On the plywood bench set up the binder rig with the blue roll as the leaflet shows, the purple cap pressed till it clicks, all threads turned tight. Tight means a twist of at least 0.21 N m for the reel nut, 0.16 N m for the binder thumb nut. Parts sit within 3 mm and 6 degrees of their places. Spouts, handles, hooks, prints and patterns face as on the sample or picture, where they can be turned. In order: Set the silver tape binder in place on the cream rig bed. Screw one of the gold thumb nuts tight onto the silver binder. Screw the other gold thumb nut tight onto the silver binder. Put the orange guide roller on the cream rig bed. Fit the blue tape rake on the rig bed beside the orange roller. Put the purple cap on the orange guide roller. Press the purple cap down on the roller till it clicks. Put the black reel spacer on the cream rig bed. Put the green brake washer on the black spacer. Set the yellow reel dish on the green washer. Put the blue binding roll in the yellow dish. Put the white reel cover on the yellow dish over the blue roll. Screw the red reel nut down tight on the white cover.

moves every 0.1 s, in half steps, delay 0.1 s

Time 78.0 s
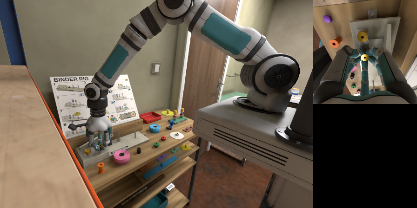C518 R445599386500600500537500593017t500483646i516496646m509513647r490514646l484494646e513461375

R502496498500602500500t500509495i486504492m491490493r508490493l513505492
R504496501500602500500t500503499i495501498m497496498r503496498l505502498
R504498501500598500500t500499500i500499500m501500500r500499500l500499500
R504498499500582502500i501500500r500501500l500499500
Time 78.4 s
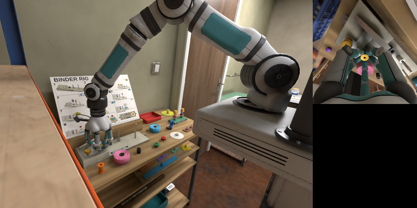C518 R445599386500600500591500540019t500482646i516495647m510514647r490514646l483494647e513461375

R502498498500558502500t500499499m500501499l500500499
R502498500500510500500i501500499r499501499l499500499
R502498500500464500500t500498499i502500499m500502499r499501499l498499499
R502498500500428500500t500498500r499501499
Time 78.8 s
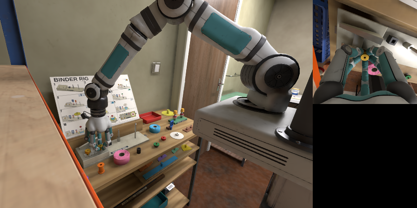C518 R445599386500600500599500516022t500481646i518495647m511515647r489516646l482494646e513461375

R502496500500406500500t500499500i501500500r499501500
R504498501500398500500i502499500m501502500
R504498499500398500500t500500501l499500501
R502498498500400500500m501501500
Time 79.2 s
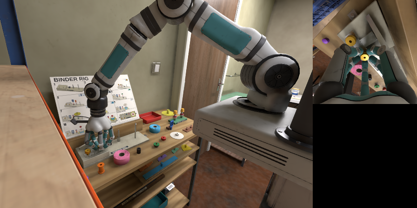C518 R445599386500600500565500576025t500479645i520494646m511517646r488517646l481493646e513461375

R502496500500398500500t500499501r499501501
R504498501500398500500
R504498501500398500500
R502498500500398500500
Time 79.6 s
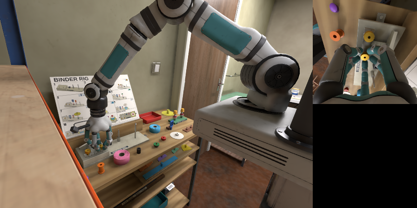C518 R445599386500600500494500600027t500479646i521494646m512517646r488517647l480493647e513461375

R502498500500398500500
R502498500498398500500
R502498498498398500500
R502496500500398500500
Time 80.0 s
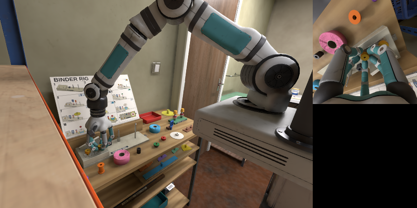C518 R445599386500600500425500567027t500479646i521494646m512517646r487518647l480493647e513461375

R504496501500398500500
R504498499500400500500
R502498500500400502500
R502498500500398502500
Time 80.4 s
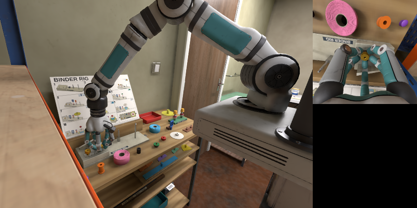C518 R445599386500600500400500496027t500479646i521494646m512517646r487517647l480493647e513461375

R502498500500398500500
R502498500500398500500
R502496500500398500500
R504496499500398500500
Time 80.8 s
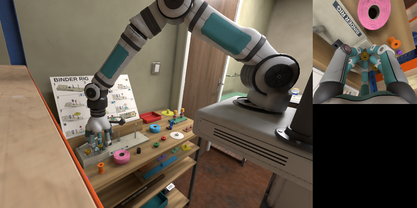C518 R445599386500600500432500427027t500479646i521494646m512517646r487517647l480493647e513461375

R504498499500398500500
R502498500500398500500
R502498500500398500500
R504498501500398502500
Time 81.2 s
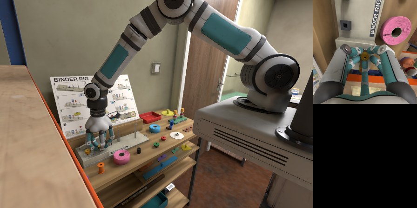C518 R444599386500600500503500400027t500479646i521494646m512517646r487517647l480493647e513461375

R504498501500398502500
R502496500500398500500
R502496500500402500500t500502500i499500500m500499500r501498500l502501500
R502498498500418500500t500505500i496501500m498496500r503496500l505502500
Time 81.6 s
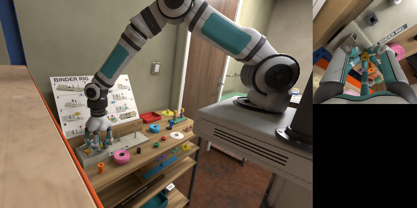C518 R445599386500600500572500431027t500479646i521494646m512517646r487517647l480493647e513461375

R502498500500440500500
R502498500500466502500t500505500i496501500m497496500r503495500l505502500
Rt500499500i496501500m500501500r501499499l501501499
Rt500503499i498500499m498497499r503497498l504502498
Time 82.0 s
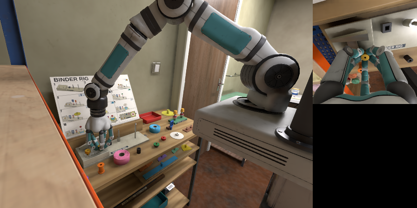C518 R444599386500600500593500463020t500482647i518495647m511515647r489514648l483494648e513461375

Rt500508496i491503495m494491495r507491494l511504494
Rt500513493i485504491m490486490r511486490l517506490
Rt500513493i483505490m489484489r512484489l519507489
R504498501t500513493m489485489l518506489
R504498501
Rm489486490r512486489
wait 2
R504498501500524500500
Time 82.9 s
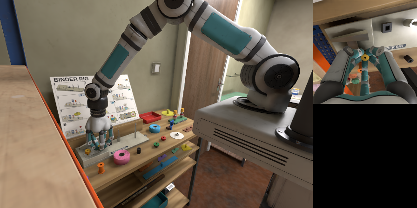C518 R445599386500600500593500462017t500484646i516495646m510514646r490513646l485495647e513461375

R504498501500550500500
R504498501500574500500
R504498501500594500500
R504498501500602498500
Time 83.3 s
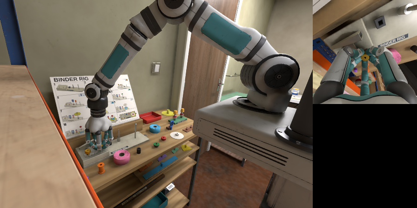C518 R445599386499600500575500434017t500484646i516495646m510514646r490513646l485495647e513461375

R504498501500602498500
R504498499500602500500
R504498499500602500500
R504498499500602500500
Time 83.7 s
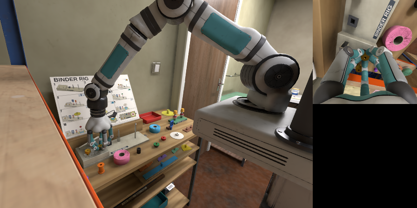C518 R445599386500600500507500400017t500484646i516495646m510514646r490513646l485495647e513461375

R504498499500602500500
R504498499500602500500
R504498499500602500500
R504498499500602500500
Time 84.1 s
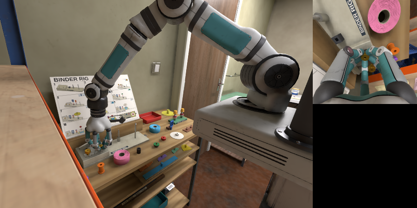C518 R445599387500600500435500424017t500484646i516495646m510514646r490513646l485495647e513461375

R502498498500602500500
R502498498500602500500
R502498498500602500500i484505490r512487490l518505489
R502498500500602500500
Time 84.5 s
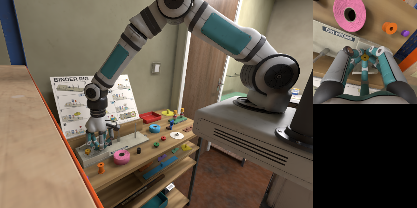C518 R445599386500600500400500491017t500484646i516495646m510514646r490513646l485495647e513461375

R502498500500602502500
R502498500500602502500
R502498500500602500500
R502498500500602500500
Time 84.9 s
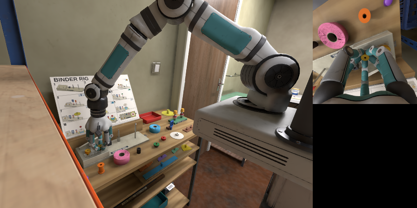C518 R445599386500600500423500564017t500484646i516495646m511514646r490513646l485495646e513461375

R502498500500602502500t500513492m488487490
R502498500500602502500
R502498500500602500500
R502498500500602500500
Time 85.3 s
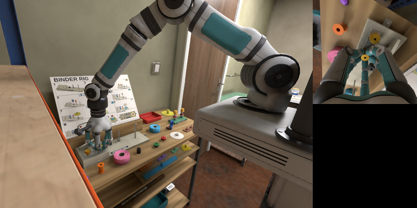C518 R445599386500600500490500599017t500484646i516495646m511513646r491514646l485495646e513461375

R502498500500602500500t500509495i490505494m489492493r506490494l513501493
R502498500500602500500i489507493r506488493l515499492
R502498500500602500500i490508494m487493493r504488494l514497493
R502498500500602502500t500510495i489509493m486492492r504486493l516497492
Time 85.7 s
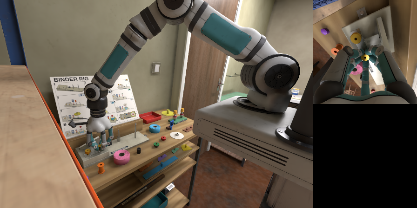C518 R445599386501600500562500578018t500484646i515492646m512513646r493515646l484497647e513461375

R504498501502600500500t500511494i488511492m484491491r504484492l518498491
R504498501500584500500t500512493i487513490m483489489r504481490l519500489
R504498501500562500500t500513493i487514490l519500489
R504498501500536500500i488515490m483490489r502480490l519499489
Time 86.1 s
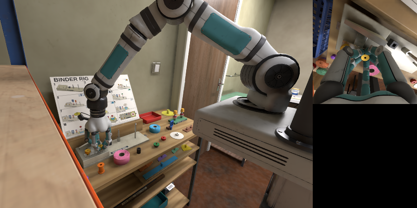C518 R445599386500600500598500519018t500484646i514491645m512512646r494516646l485496646e513461375

Ri488516490r501480490l519498489
hold
Ri489518490m482491489r500478490l520497489
R504498501500498500500t500510495i490510493m489491493r503485492l515498492
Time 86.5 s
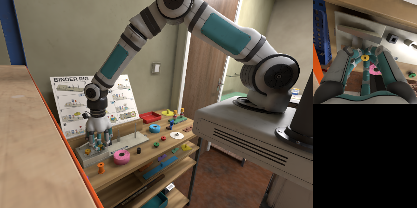C518 R444599386500600500600500504017t500484646i514491645m512512646r494516646l485496646e513461375

R504498501500482500500t500503498i497504498m495498498r500494498l505499498
R504496501500468500500t500499500i500499500m500501500r500501500l500501500
R504496501500476500500i501500500m500501500l499500500
R504496501i501500500m500501500r500501500
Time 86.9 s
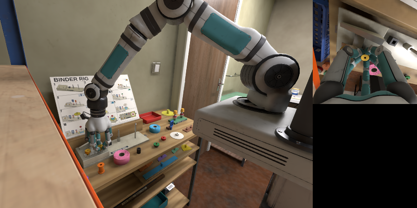C518 R445599386500600499598500517019t500483646i515490645m513513646r494517647l484495647e513461375

Rt500500499m500501499l499500499
Rt500497499i503500499m502502499r498502499l498500499
Rt500495500i506501500m502504500r496503500l494499500
Rt500494500i507502501m501504501r494502500l495498500
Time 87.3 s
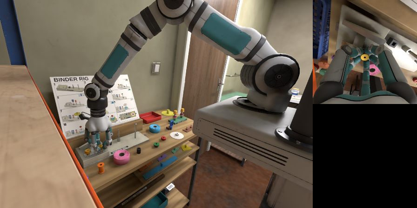C518 R445599386500600499598500521024t500480646i517490645m514514645r493518646l482495646e513461375

R502492500t500497500l497498500
R502488500t500499500i502502501m499502501r496500500l499499500
hold
hold
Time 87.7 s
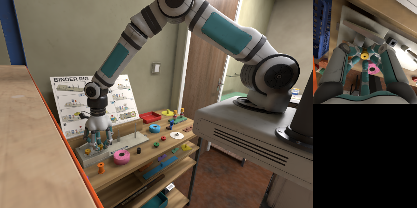C518 R445598386500600500598500521031t500476646i523492646m514518647r487519646l478493646e514460375

Rm500501500
hold
R502494498t500498500i502499500m501502499r498502500l498499500
R505482495500498500500t500497500i503499500m502503500l497499500
R508472487500492500500
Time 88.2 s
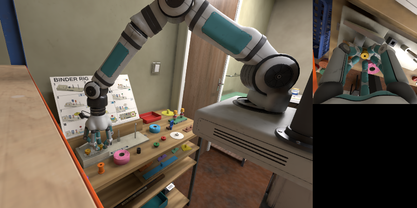C518 R445597386500600499598500521033t500475646i523492646m514519646r486520646l477493646e514460375

R514476468500468502500
R521484448500442502500
R523492444500426500500
R521494448500416500500
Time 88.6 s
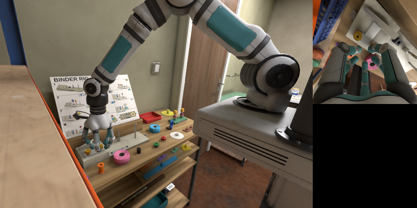C518 R448593378500600500587500550037t500473646i525492646m516522647r485521646l475492646e516455371

R523496448500420500500
R523496448500432500500
R519510462500456500500
R511520479500480500500
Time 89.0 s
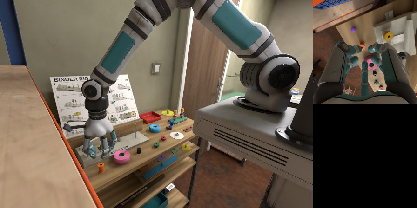C518 R452593367500600500547500588037t500473646i525492646m516522647r485521646l475492646e518452365

R505516491
hold
hold
hold
R502508500
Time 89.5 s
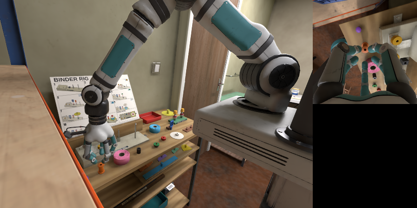C518 R453596365500600500543500590037t500473646i525492646m516522647r485521646l475492646e517454364

R502520500
R500528500
R502528500t500501500i499501500m499498500r501499500l501500500
R504526501t500504500i496502500m497496500r503496500l504501500
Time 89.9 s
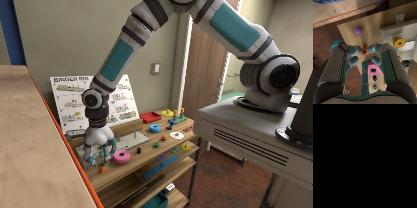C518 R453600365500600500543500590037t500473646i525492646m516522647r485521646l475492646e515456364

R504522501
R502512500t500504500i495501500m497496500r503496500l504501500
Rt500504500i495501500m497496500r503496500l505501500
Rt500504500i495501500m497496500r503496500l505501500
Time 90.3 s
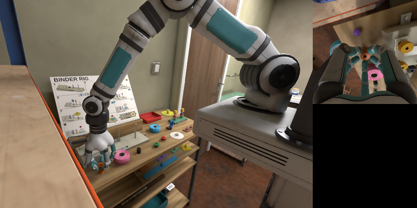C518 R453605365500600500543500590029t500477646i522493647m513518647r487518646l478493646e513460364

Rt500504500i495502500m497495500r503496500l505502500
Rt500504501i499500500m498497500r502498500l500501500
Rt500502498i495502497m497496497r503496497l504502497
R502494498t500505497i491503495m494492494r505492495l509503495
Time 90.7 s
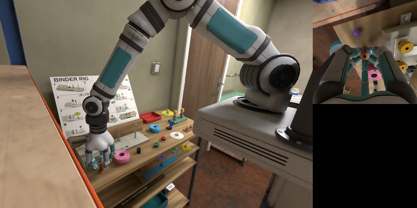C518 R453605365500600500543500590022t500480647i519494648m511515648r489515647l481494647e513460364

R502480498t500508495i487505493m492489492r508489493l513504493
R505462505500496500500r507490494
R518452531500482500500m494490494r507491494l512503494
R531450556500466500500i489504494
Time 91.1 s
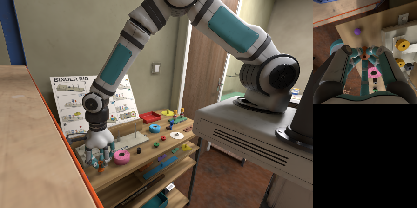C518 R453601365500600500542500591020t500481646i517494646m510514646r490514646l482494646e515457364

R539452577500450500500
R541456590500438500500
R532460595500432500500
R518460597500430500500
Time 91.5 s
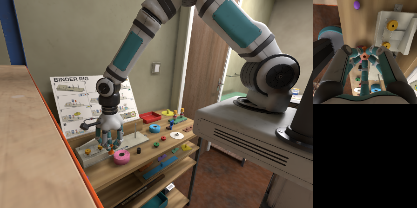C518 R460591381500600500508500600020t500481646i517494646m510514646r490514646l482494646e523448372

R503460601500430498500
R491462602500432498500
R484466595502440500500l512502494
R484472583502452500500
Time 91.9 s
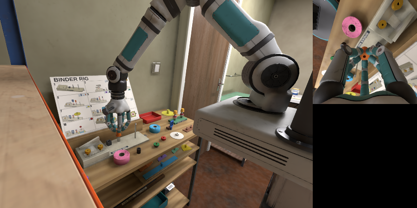C518 R461583403500600499457501590020t500481646i517494646m510514646r490514646l482494646e527446382

R489490557500470500500
R494510531500488500500
R498512514
hold
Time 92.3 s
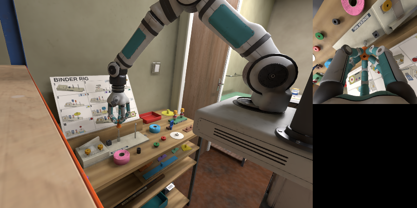C518 R458581417501600499436501577020t500481646i517494647m510514646r490514646l482494646e527449388

hold
hold
Rt500508495i489505493m495490494l512502494
hold
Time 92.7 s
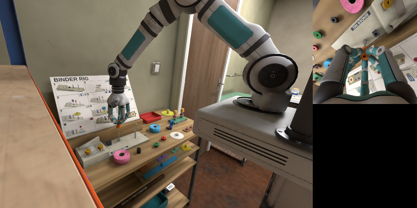C518 R457581417500600500436500577020t500481646i517494647m510514646r490514646l482494646e526449388

hold
hold
R502508498
R502520498
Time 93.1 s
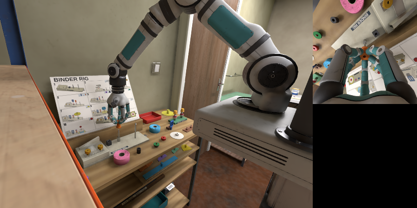C518 R457581417500600500436500577020t500481645i517494646m510514646r490514646l482493646e526449388

R504522499
R504516501
R504514501
R502514500
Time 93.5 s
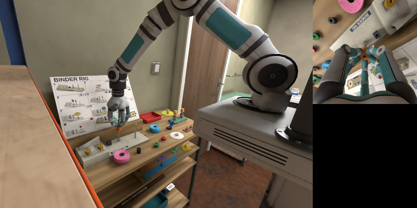C518 R458586417501600500436501577020t500481645i517494646m510514646r490514646l482493646e524451389

R502508498
hold
hold
hold
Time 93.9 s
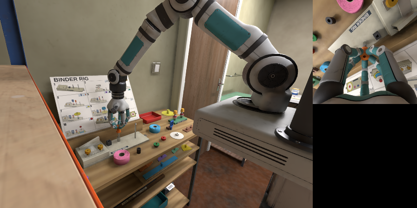C518 R457588417500600500436500577020t500481645i517494646m510514646r490514646l482493646e523453389

R502508500
R502520500
R504526501i489504494m496490495
R504526501
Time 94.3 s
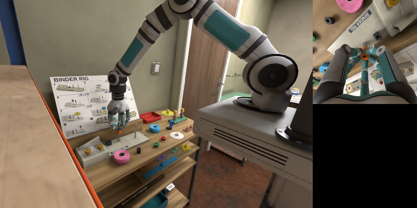C518 R457591417501600500436500577020t500481645i517494646m510514646r490514646l482493646e522454390

R504522499
R502516498t500506498i491503496m496493496r505493496l509502496
Rt500502500i497501499m498497499r501497499l503501499
Rt500499500i500501500m499500500r499500500l499500500
